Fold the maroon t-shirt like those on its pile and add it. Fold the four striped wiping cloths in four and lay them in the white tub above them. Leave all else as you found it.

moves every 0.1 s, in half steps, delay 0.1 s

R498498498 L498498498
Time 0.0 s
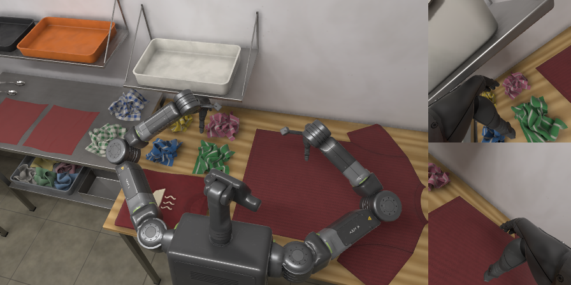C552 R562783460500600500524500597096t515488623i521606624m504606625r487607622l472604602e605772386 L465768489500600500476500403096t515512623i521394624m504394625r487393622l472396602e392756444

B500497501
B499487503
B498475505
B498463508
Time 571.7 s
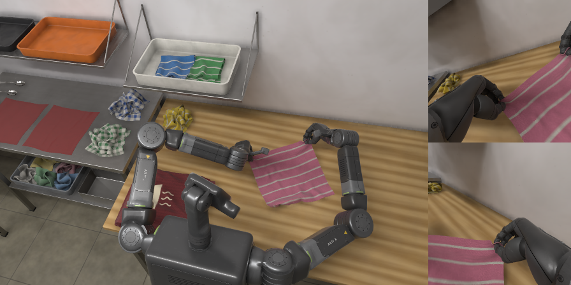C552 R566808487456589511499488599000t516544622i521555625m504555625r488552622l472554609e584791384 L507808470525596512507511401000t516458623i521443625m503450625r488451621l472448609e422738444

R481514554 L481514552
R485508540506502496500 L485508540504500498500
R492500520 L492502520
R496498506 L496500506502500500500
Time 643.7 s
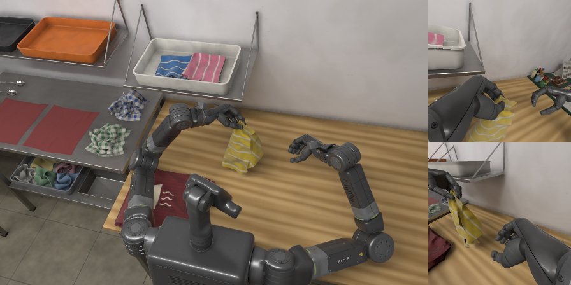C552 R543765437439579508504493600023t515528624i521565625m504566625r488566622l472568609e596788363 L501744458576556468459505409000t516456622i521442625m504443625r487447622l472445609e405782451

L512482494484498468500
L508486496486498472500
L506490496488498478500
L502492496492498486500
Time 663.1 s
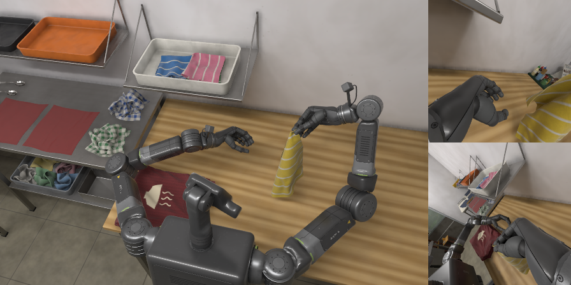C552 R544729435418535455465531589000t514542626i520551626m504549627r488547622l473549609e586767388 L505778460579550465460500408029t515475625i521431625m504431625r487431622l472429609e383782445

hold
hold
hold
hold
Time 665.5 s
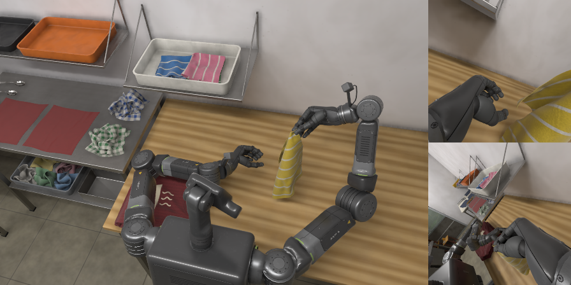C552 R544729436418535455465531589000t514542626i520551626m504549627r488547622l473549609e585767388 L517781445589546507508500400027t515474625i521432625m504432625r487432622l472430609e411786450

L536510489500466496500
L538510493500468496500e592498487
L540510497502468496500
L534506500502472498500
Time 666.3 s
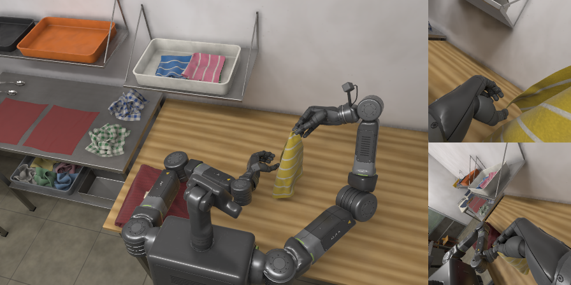C552 R544729435418535455465531589000t514542626i520551626m504549627r488547622l473549609e585767388 L528784446583542536539500408027t515474625i521432625m504432625r487432622l472430609e437787446

hold
hold
hold
hold
hold
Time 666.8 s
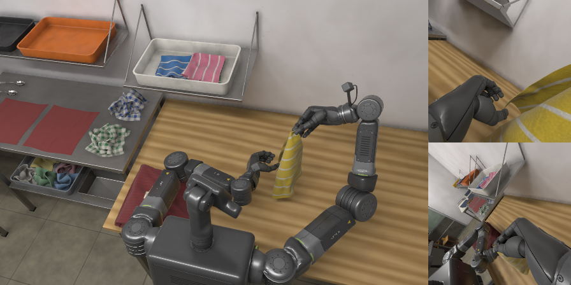C552 R544729435418535455465530589000t514542626i520551626m504549627r488547622l473549609e585767388 L528784446583542536539500408027t515474625i521432625m504432625r487432622l472430609e437787446

hold
hold
hold
hold
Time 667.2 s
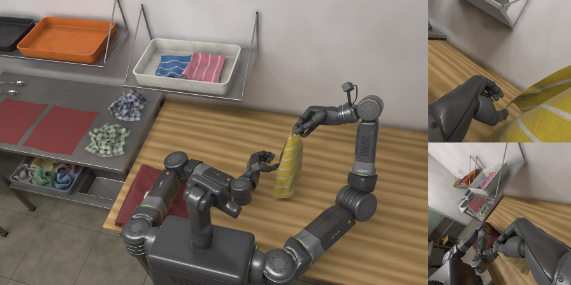C552 R544729435418535455465531589000t514542626i520551626m504549627r488547622l473549609e585767388 L528784446583543535539500408027t515474625i521432625m504432625r487432622l472430609e437787446

hold
hold
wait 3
L500498500
L504498502
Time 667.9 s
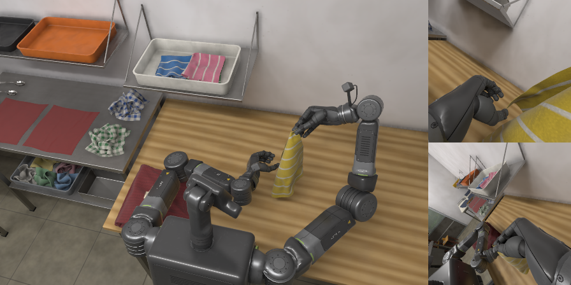C552 R544729435418535455465531589000t514542626i520551626m504549627r488547622l473549609e585767388 L528784446583542536539500408027t515474625i521432625m504432625r487432622l472430609e437787446

L510498504
L512500506
L514500508
L514498506
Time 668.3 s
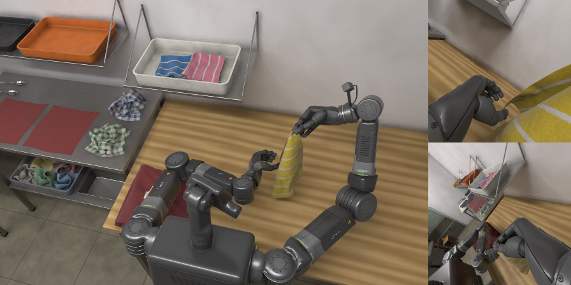C552 R544729435418535455465531589000t514542626i520551626m504549627r488547622l473549609e585767388 L531785447583543535539500408027t515474625i521432625m504432625r487432622l472430609e438787446

L514498506
L514498506
L514498508e508492498
L514498508
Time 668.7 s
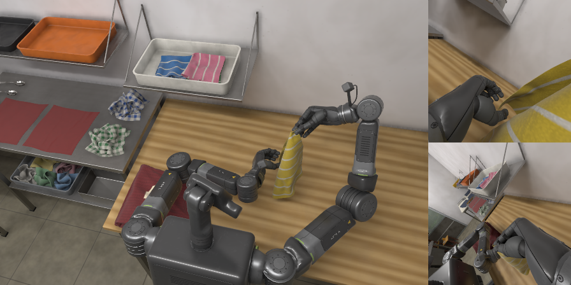C552 R544729435418535455465531589000t514542626i520551626m504549627r488547622l473549609e585767388 L534785449583543535539500408027t515474625i521432625m504432625r487432622l472430609e440786445

L510498506
L508498504
hold
hold
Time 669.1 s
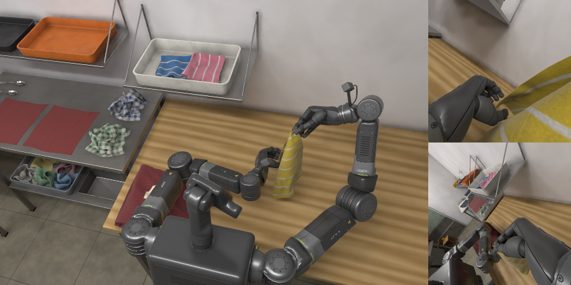C552 R544729435418535455465531589000t514542626i520551626m504549627r488547622l473549609e585767388 L536785450583543535539500408027t515474625i521432625m504432625r487432622l472430609e441786445

hold
Lt500497499i500501500r500502500l500502500
L498498498t500493498i500503499m500501499
L498498496t500496500i500505500m500504500r500504500l501504500
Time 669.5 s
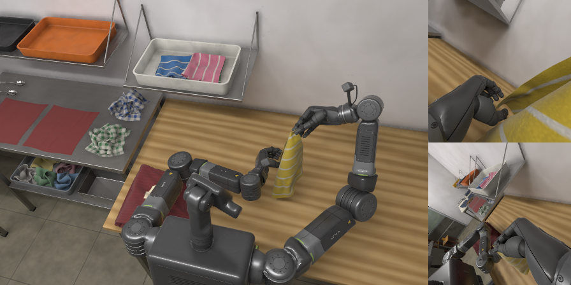C552 R544729435418535455465531589000t514542626i520551626m504549627r488547622l473549609e585767388 L536785450583542535539500408024t515471624i521433625m504433625r487433622l472431609e441786445

Lt500496499i500503499m500501500e502488500
Lt501490498i500505499m500502500
Lt500502500i500499500m500499500l500501500
Lt500497499i500502500m500502500
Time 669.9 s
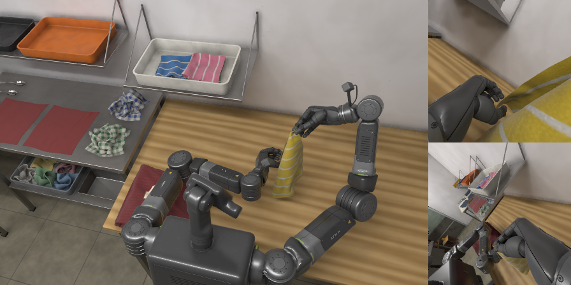C552 R544729435418535455465531589000t514542626i520551626m504549627r488547622l473549609e585767388 L536785450583542536539500408015t516466623i521437625m504435625r487436622l473434609e441784445

Lt499506502i500499501m500501501
Lt499501501i500502500m500504500r500502500l500502500
L498498498t500499500i500501500m500501500
Lt501490498i500505499m500503499
Lt500499500i500499500m500501500
Lt500495499i500502500m500502500
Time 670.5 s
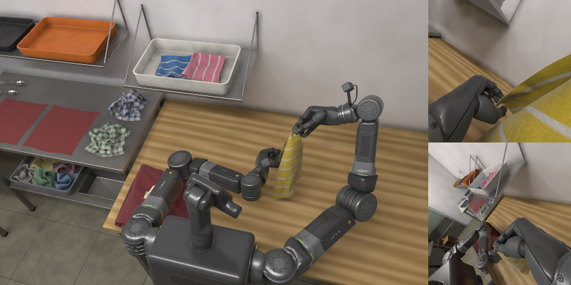C552 R544729435418535455465531589000t514542626i520551626m504549627r488547622l473549609e585767388 L537785450583543536539500408009t516463623i521440625m504438625r487438622l473436609e441784445

Lt499505502i500499501
Lt500499500i500501500r500503500l500503500
L498496496t500502501m500501500l500502500
Lt500497499i500502499l500502500
Lt501491497i500505499m500502499
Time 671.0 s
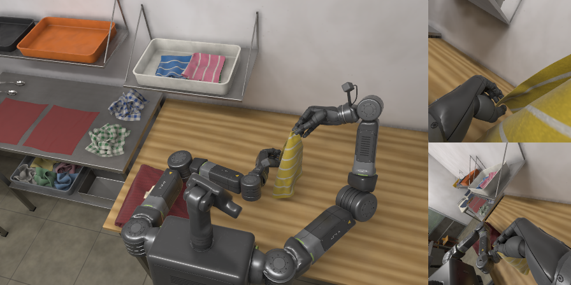C552 R544729435418535455465531589000t514542626i520551626m504549627r488547622l473549609e585767388 L537785449583543535539500408009t515464624i521440625m504440625r487440622l473438609e441784445

Lt500501500i500499500m500499500
Lt500497499i500501500m500501500r500502500l500502500e500492502
L498498498t499505502i500499501e500484502
Lt500501500i500499500m500499500r500503500l500503500e500484502
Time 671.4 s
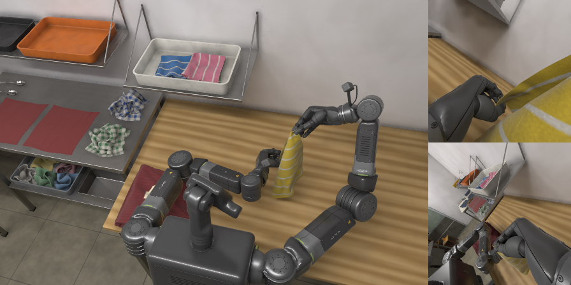C552 R544729435418535455465531589000t514542626i520551626m504549627r488547622l473549609e585767388 L537785449583542535539500408005t515461623i521442624m504440625r487442622l473439609e441783446

Lt501493498i500504499m500502499r500503500l500503500
Lt500502501i500500501m500500501r500501500l500501500
Lt500496499i500503500m500502500r500499500l500499500
Lt501490496i500506498m500503499r500501500l500501500
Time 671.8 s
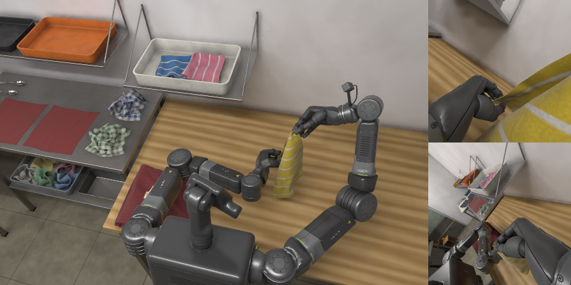C552 R544729435418535455465531589000t514542626i520551626m504549627r488547622l473549609e585767388 L537785449583543536539500408003t515460623i521443625m504441625r487444622l472442609e441782446

Lt502484494i499509497m500505498r500503500l500503500
Lt502484493i499509496m500505498
L498498498t502485494
Lt502485494
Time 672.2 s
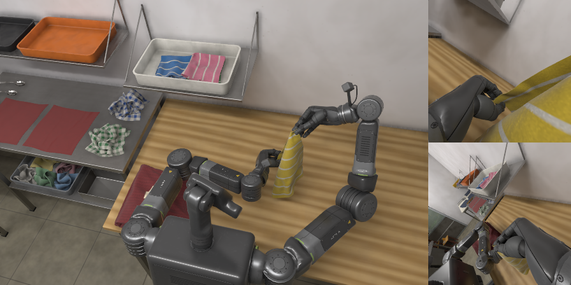C552 R544729435418535455465531589000t514542626i520551626m504549627r488547622l473549609e585767388 L537785449583543536539500408000t516457622i521443625m504444624r487447622l472445609e441782446

hold
hold
Ll500501500
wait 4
R502498498502500496500 L484492498500502504500
R506498496506502494500e506492490 L468484496498506510500
R514500492510502492500 L452476493496512518500
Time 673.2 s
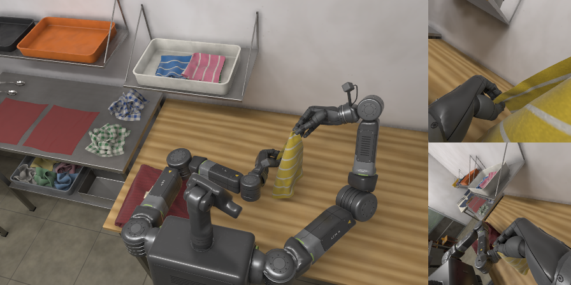C552 R545729435418537456466530589000t514542626i520551626m504549627r488547622l473549609e586766387 L534784449583545534538500407000t516457622i521442625m504444624r487447622l472446609e439781447

R520502490512502492500e516490474 L444468487496516522500
R526506488512502490500e520488466 L450464481496518524500
R530508488514504490500e521488464 L462462473496518526500e478456510
R534512488516504488500e518496468 L474458468496514526500e492436502
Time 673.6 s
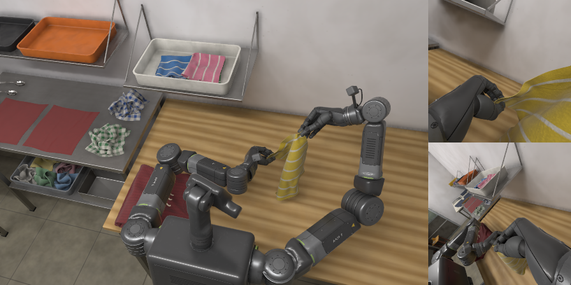C552 R550731434420546461469524592000t514542626i520551626m504549626r488547622l473549609e590764381 L525778445577559523527502404000t516457622i521442625m504444624r487447622l472446609e432774449

R536514491516504488500 L481454462496512526500e500416496
R538520491516504486500 L483450456498512526500e502402490
R540524491516504486500 L483450452498512526500e500394484
R542526493516504486500 L483448450498512526500e498390476
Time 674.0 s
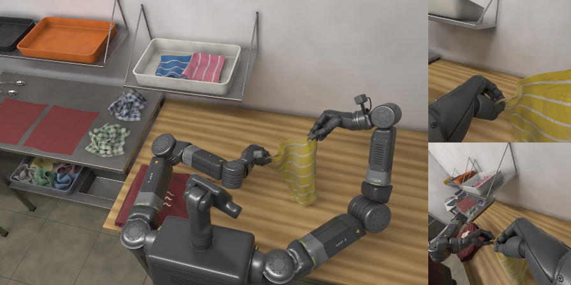C552 R559736433423556469474516595000t514542626i520551626m504549626r488547622l473549609e593765376 L521770437567572516518504402000t516457622i521442625m504444624r487447622l472446609e432756448

R542526491516504488500 L485450452498510526500e496390468
R544524491516506486500 L487448452498510526500e497390458
R544524491516506486500 L493452452500510526500e499396452
R544524491516506484500 L501454452500510528500e507402444
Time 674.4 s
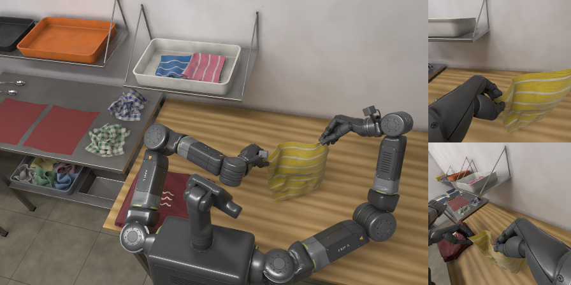C552 R568742432428566479478507597000t514542626i520551626m504549626r488547622l473549609e595768371 L519761427554583511510506401000t516457622i521442625m504444624r487447622l472446609e431734440

R544522489518506482500 L509454450500510528500e515406434
R546524489518508482500 L515456448500508528500e523414426
R546524491518508484500 L519458450500508528500e527424422
R538518493514506486500 L519462460500506522500e525438428
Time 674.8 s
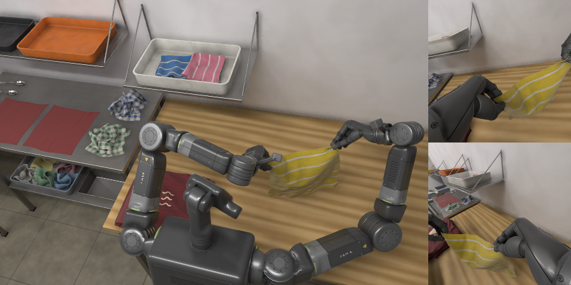C552 R578747431435575491483497599000t514542626i520551626m504549626r488547622l473549609e598770363 L521753417538592508503507400000t516457622i521442625m504444624r487447622l472446609e435717426

R526512492510506488500 L514472470500506516500e519456442
R512506496506504492500 L506484484e510476466
Li500511496
L498498498500500500500
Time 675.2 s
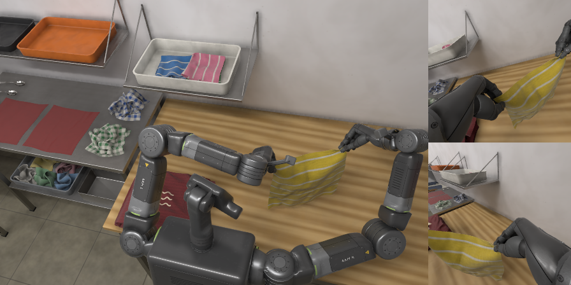C552 R582749430439579497486493599000t514542626i520551626m504549626r488547622l473549609e599771360 L524750413531595507500507400000t516457622i521442625m504445624r487447622l472446609e437711418

Lr500501500
L498498498t501486494
hold
hold
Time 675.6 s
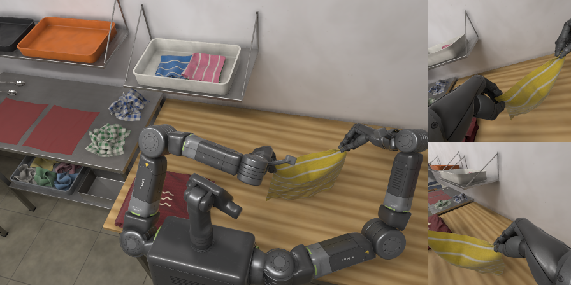C552 R582749430439579497486493599000t514542626i520551626m504549626r488547622l473549609e599771360 L524750413531595507500507400000t516456622i522442625m504445623r487448622l472446609e437711418

R496496498 L496496500
hold
hold
hold
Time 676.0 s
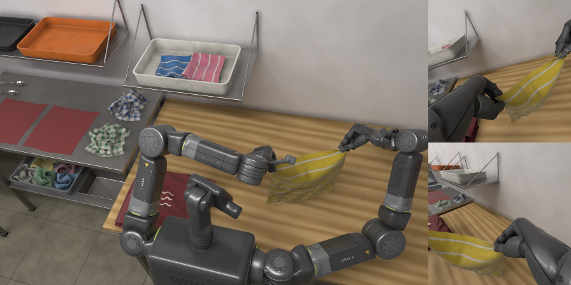C552 R582749430439579496486493599000t514542626i520551626m504549626r488547622l473549609e599771360 L524749414531595507500507400000t515455622i522442625m504446623r487448622l472446609e437711418

hold
hold
hold
hold
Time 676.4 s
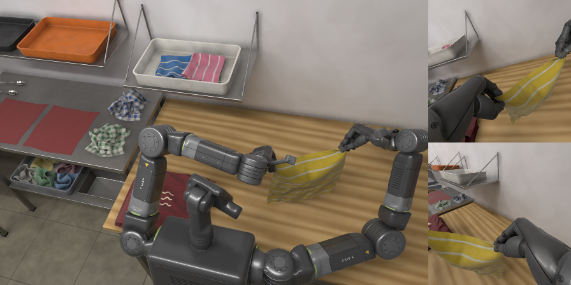C552 R582749430439579497486493599000t514542626i520551626m504549626r488547622l473549609e599771360 L524749414531595507500507400000t515455622i522442625m504446623r487448622l472446609e437711418

hold
hold
hold
hold
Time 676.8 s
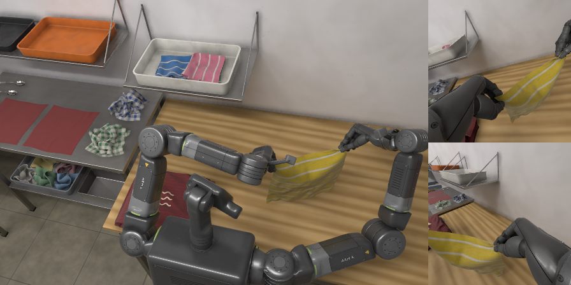C552 R582749430439579497486493599000t514542626i520551626m504549626r488547622l473549609e599771360 L524749414531595507500507400000t515455622i522442625m504446623r487448622l472446609e437711418

hold
hold
hold
hold
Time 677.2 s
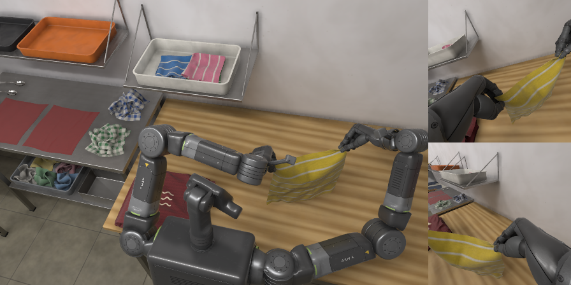C552 R582749430439579496486493599000t514542626i520551626m504549626r488547622l473549609e599771360 L524749414531595507500507400000t515455622i522442625m504446623r487448622l472446609e437711418

hold
hold
hold
hold
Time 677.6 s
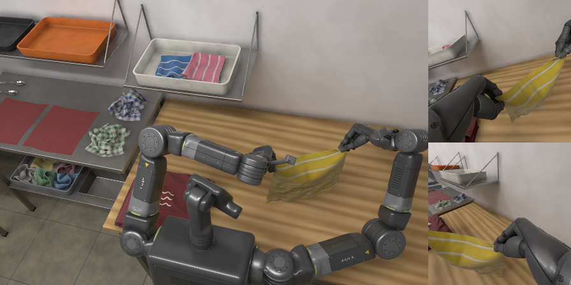C552 R582749430439579496486493599000t514542626i520551626m504549626r488547622l473549609e599771360 L524749414531595507500507400000t515455622i522442625m504446623r487448622l472446609e437711418

hold
hold
hold
hold
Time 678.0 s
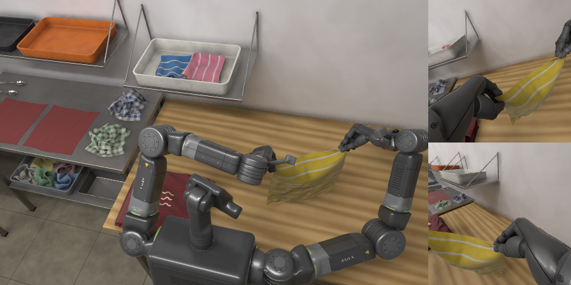C552 R582749430439579496486493599000t514542626i520551626m504549626r488547622l473549609e599771360 L524749414531595507500507400000t515455622i522442625m504446623r487448622l472446609e437711418

hold
hold
hold
R496512500 L496512500e498494494
R496528504 L494528502e494490492
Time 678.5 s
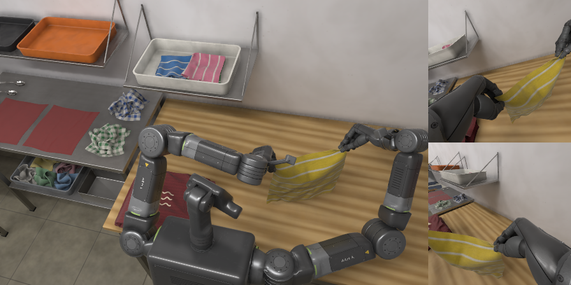C552 R582750430439579497486493599000t514542626i520551626m504549626r488547622l473549609e599772360 L524750414531595506500507400000t515455622i522442625m504446623r487448622l472446609e437710418

R496550508500502498500 L492550508e494498502
R496562514502504496500 L490562514
R494568518502506494500 L490568520
R492564522502506494500 L490564522
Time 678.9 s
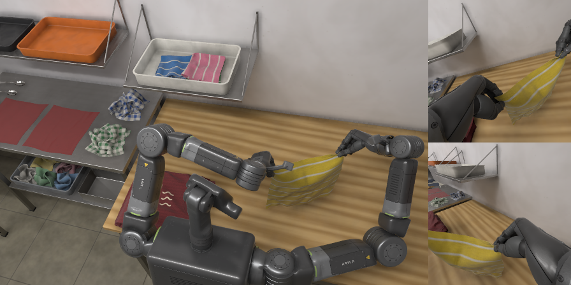C552 R582762433440580498488493599000t514542626i520551626m504549626r488547622l473549609e600777355 L522762416531595507500507400000t515455622i522442625m504447623r487448622l472446609e435712420

R490558528 L488560526500498502500
R488556532500504496500 L486558532e502532532
R485554540500504494500 L483554540500498502500
R483552546502504494500 L483554546500498502500
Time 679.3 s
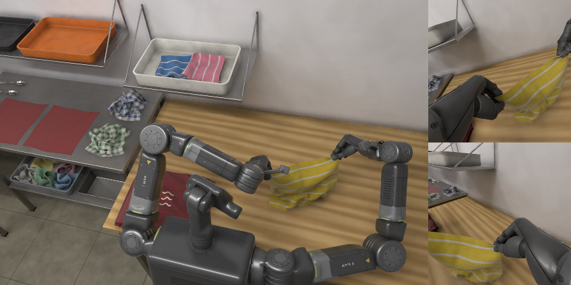C552 R580774440443582500490493599000t514542626i520551626m504549626r488547622l473549609e600782354 L520774423529595507501507400000t515455622i522442625m504447623r487448622l472446609e435717427

R481548552502504494500 L483550550
R479548554502504494500 L483548554500498502500
R479546556502504494500 L481546558500498504500
R479544558502504494500e490514532 L481544560
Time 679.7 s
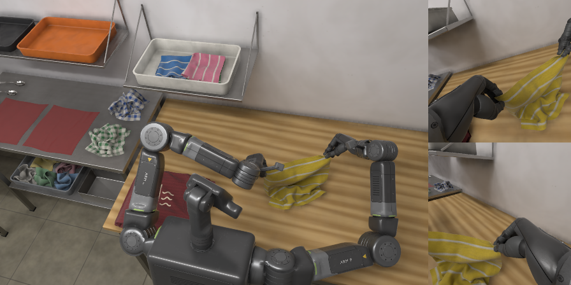C552 R577784451446584503492492599000t514542626i520551626m504549626r488547622l473549609e598786359 L517784434528596507502506400000t515455622i522442625m504446623r487448622l472446609e432723433

R479542560502506494500 L481544560502498502500
R479540560502506494500 L481542560502498502500
R479540558502504494500 L481542558502498502500e486524520
R479542558502504494500 L481540560
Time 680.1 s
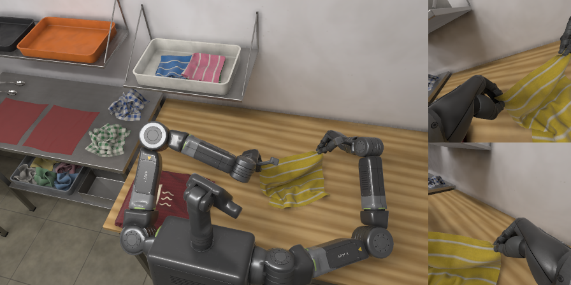C552 R573793463449586505495492600000t514542626i520551626m504549626r488547622l473549609e595789367 L514793446526596508503507400000t515455622i522442625m504446623r487448622l472446609e428729438

R479538558504504494500 L481540558502496500500
R479538558504504494500 L479540558502496500500
R479536560504504494500 L479538560504496500500
R479536560504504494500 L479536562504496500500
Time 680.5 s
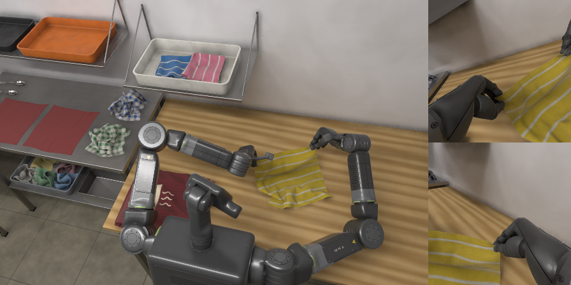C552 R569801475452588508497490599000t514542626i520551626m504548626r488547622l473549609e591792375 L510802458525596509505508400000t515455622i522442625m504446623r487448622l472446609e424735442

R479532562504504494500 L479532562504496500500e484522514
R479528562504504494500 L479528562504498500500e488522512
R477522564504504494500 L479524564506498500500e484520512
R477518564506502494500 L479522564506500500500e482524514
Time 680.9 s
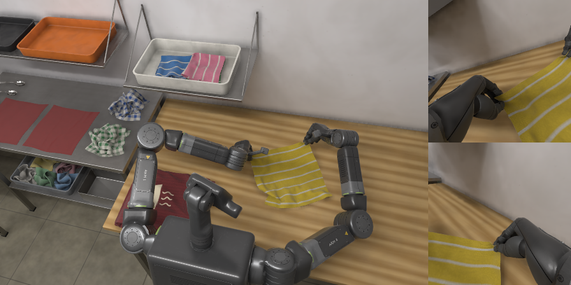C552 R566808487456589511499487599000t514542626i520551626m504548626r488547622l473549609e585793384 L506808470525596512507511401000t515455622i522442625m504446623r487448622l472446609e421739444

R481514554506500496500 L481514554506500500500e486516510
R487510538 L485508540
R492500520504502498500 L492502520
L496498506
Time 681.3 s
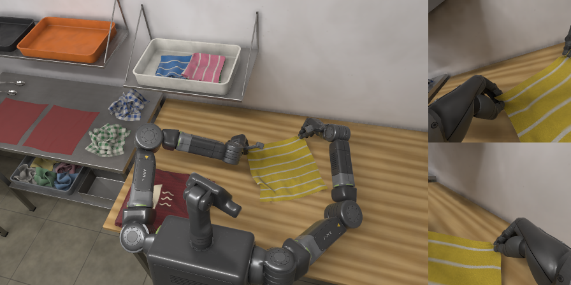C552 R563810496457589513499485599000t514542626i520551626m504548626r488547622l473549609e580793391 L504811479524596514507513401000t515455622i522442625m504446623r487448622l472446609e418741445

hold
hold
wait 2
R498498498
L498498498
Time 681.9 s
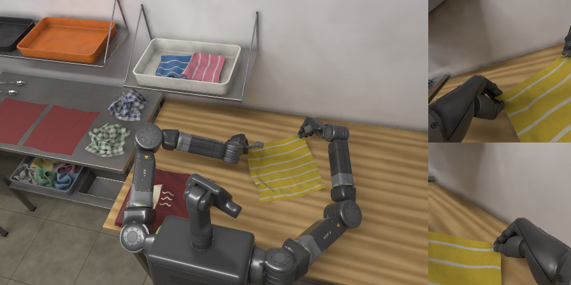C552 R563810496458589514499484599000t514542626i520551626m504548626r488547622l473549609e580793391 L504810479524596515507513401000t515455622i522442625m504447623r487448622l472446609e418741445

hold
R500496500 L500498502
L500498506
R502496502 L502496510
R504498504 L502496512
R506496504 L502496514
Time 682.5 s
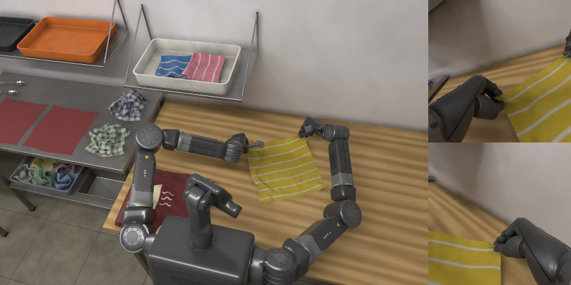C552 R564810497458590514499484599000t514542626i520551626m504548626r488547622l473549609e580793391 L504810481524596515507513401000t515455622i522442625m504447623r487448622l472446609e419742446

R504496504 L502496514
R504496504 L502496512
L502496508
R500496500
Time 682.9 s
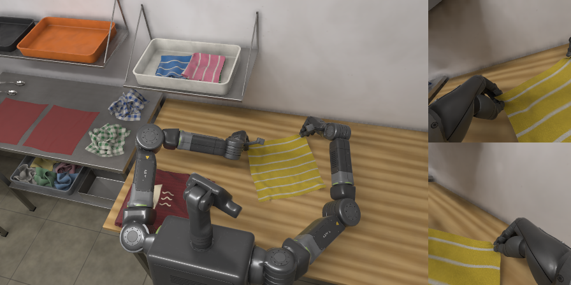C552 R565810498458589514499484599000t514542626i520551626m504548626r488547622l473549609e579792392 L505810484524596515507513401000t515455622i522442625m504447623r487448622l472446609e419743446

hold
hold
hold
R500490490 L500492492502500500500
R502484480500498500500 L502486484
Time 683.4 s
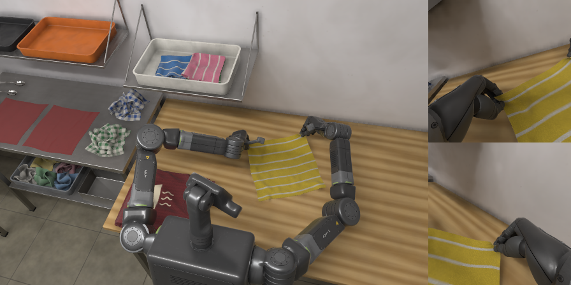C552 R565810498458589514499484599000t514542626i520551626m504548626r488547622l473549609e579792392 L505810484524596515507513401000t515455622i522442625m504447623r487448622l472446609e419743446

R506476468502496500500 L504478472504498500500
R509472460502496500500 L507474464e514480488
R509472454502496500500 L509474458504498500500e516478488
R509476452502496500500 L507476458504498500500e518480488
